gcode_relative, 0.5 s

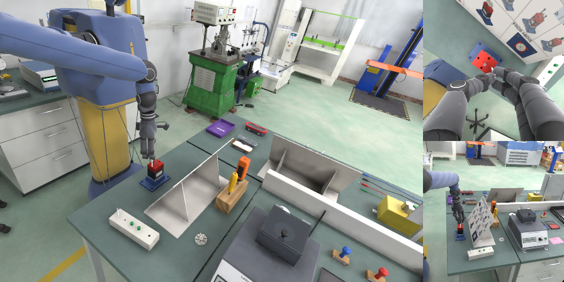R 632 -259 181, 11 -3 -99, 59 -80 9, 0, tips 0 -7 176, 15 8 178, -15 7 176. Base. Camera 1223 -786 826, -40 72 -57, 80 57 15

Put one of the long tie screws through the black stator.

G91 G1 X-0.2 Y-0.3 Z-12.0 A0.0 B0.0 C0.0 S0.6
